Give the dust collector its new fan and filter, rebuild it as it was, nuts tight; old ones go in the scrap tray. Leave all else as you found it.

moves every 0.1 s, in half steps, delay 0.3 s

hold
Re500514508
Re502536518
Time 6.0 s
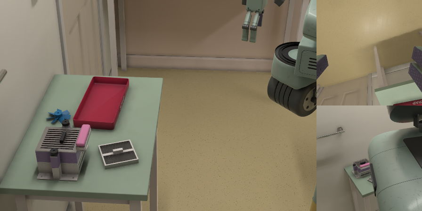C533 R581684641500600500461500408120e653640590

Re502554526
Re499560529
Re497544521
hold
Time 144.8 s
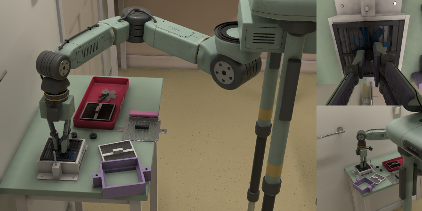C533 R432723541498600493599501489012e484667620

hold
R500502502499502496500
R500506502
R500508502
R500510500501500498500
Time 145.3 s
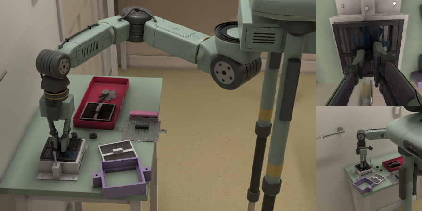C533 R432723541498600493599501489012e484666620

R500510500
R500510500
hold
R500508502
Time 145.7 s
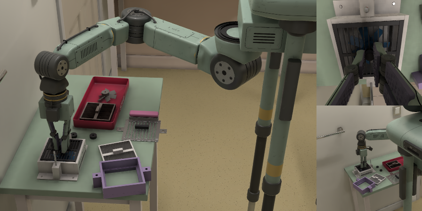C533 R432724541501600493599499488012e483667620

hold
hold
R500502502500500500500
R500496502
R500492500
R500490500
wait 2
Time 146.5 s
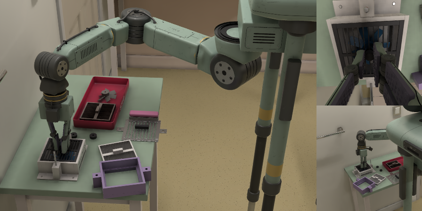C533 R432724541500600493599499488012e483668620

R500498500
hold
hold
hold
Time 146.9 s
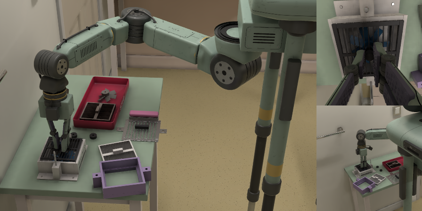C533 R432723541501600493599499488012e483667619

R500502500498500499500
R500506500496500499500
R500508500
R500510500
R500510500e500500500
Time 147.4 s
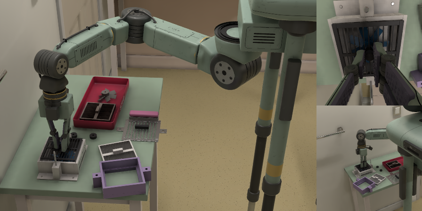C533 R432723541501600492599498488012e483667620

R500508500e500500500
R500504500e500500500
R500504500
hold
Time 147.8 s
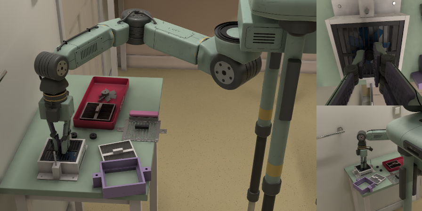C533 R432725541501600491599498488012e484669620

hold
R500500500
hold
hold
hold
R500500500500500500512
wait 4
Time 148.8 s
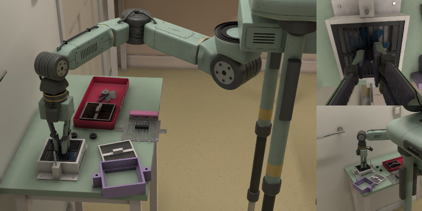C533 R432725541501600491599498488013e484669620

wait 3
R500492500502500500500
R500476500513500501500
R506462501517490504500
R522458497513464503500
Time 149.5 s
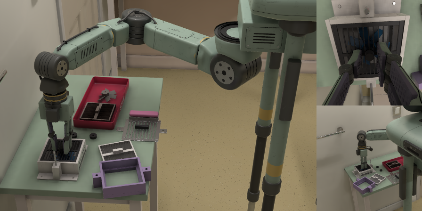C533 R432725541501600491599498488024e484669620

R541464492504436501500e505482503
R567478486500412500500e512492514
R584492482500400500500e513506519
R592502480500394500500e510514516
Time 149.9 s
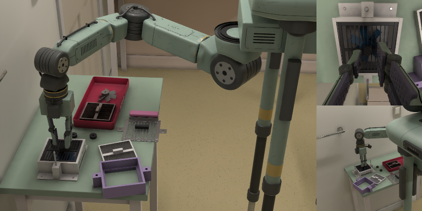C533 R434719541500600500600500498024e482663617

R592508480500392498500e507516513
R592510480501394498500e504514509
R590512482501394498500e501518504
R586520483500398500500e500524502
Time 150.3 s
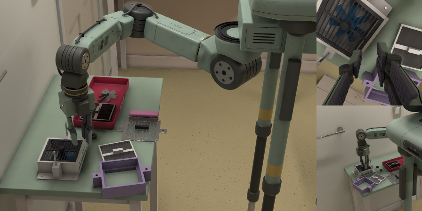C533 R449716538499600500579501561024e485663621

R572526484500410498500
R547530489500432498500
R521526495500456498500
hold
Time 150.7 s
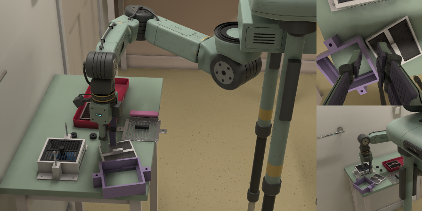C533 R468718534499600500516500599024e485667622

R502504500500494500500
hold
hold
R498512500
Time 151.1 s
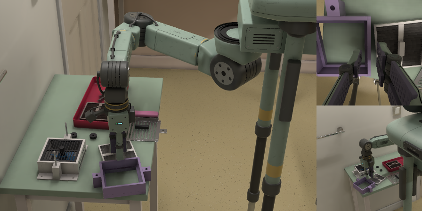C533 R474723532500600500481500598024e485672622

R498524500
R500532500
R500532500
R500526500e498504500
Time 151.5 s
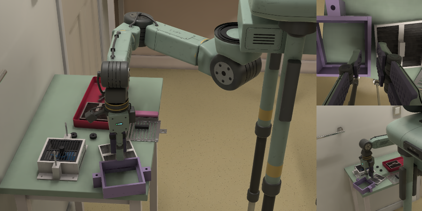C533 R474724532499600500481500598024e485672622

R500516500500500500476
R500506500
hold
hold
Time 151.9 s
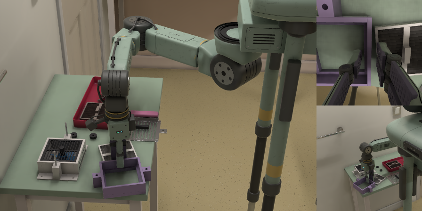C533 R474730532500600500481500598024e485675622

hold
hold
hold
hold
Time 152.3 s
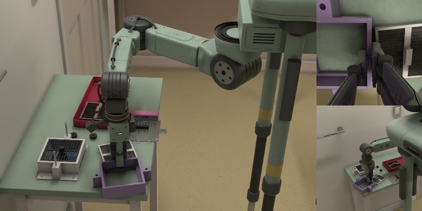C533 R474731532500600500481500598006e485675622

R500496500
R500476500
R498450500500508500500
R492426502500546500500
